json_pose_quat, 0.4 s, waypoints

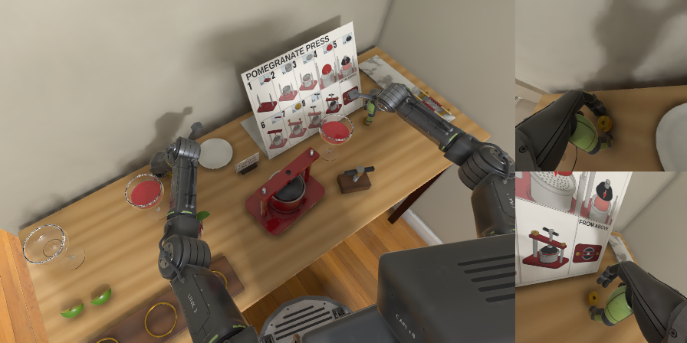R 658 -391 51, 1 1 -100, 85 -52 0, 46, tips 15 16 124, 23 77 125, 6 78 126, -10 40 66, -21 39 59. L 682 302 18, -1 0 -100, -62 -78 1, 44, tips 15 -17 124, 24 -76 125, 7 -77 125, -10 -40 66, -22 -39 59. Base. Camera 96 190 915, 48 -15 -87, -33 -94 -2
{"right": {"position": [0.658, -0.391, 0.051], "rotation": [0.001, -0.872, -0.489, -0.005], "gripper": 0.046, "thumb": [0.015, 0.016, 0.124], "index": [0.023, 0.077, 0.125], "middle": [0.006, 0.078, 0.126], "ring": [-0.010, 0.040, 0.066], "little": [-0.021, 0.039, 0.059]}, "left": {"position": [0.682, 0.302, 0.018], "rotation": [0.002, 0.944, -0.330, -0.003], "gripper": 0.044, "thumb": [0.015, -0.017, 0.124], "index": [0.024, -0.076, 0.125], "middle": [0.007, -0.077, 0.125], "ring": [-0.010, -0.040, 0.066], "little": [-0.022, -0.039, 0.059]}, "base": [0.000, 0.000, 0.000]}

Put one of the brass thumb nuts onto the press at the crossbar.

{"right": {"position": [0.658, -0.391, 0.052], "middle": [0.007, 0.078, 0.126], "little": [-0.021, 0.039, 0.058]}, "left": {"position": [0.682, 0.302, 0.015], "rotation": [0.002, 0.944, -0.330, -0.002], "index": [0.024, -0.077, 0.125], "little": [-0.021, -0.039, 0.059]}}
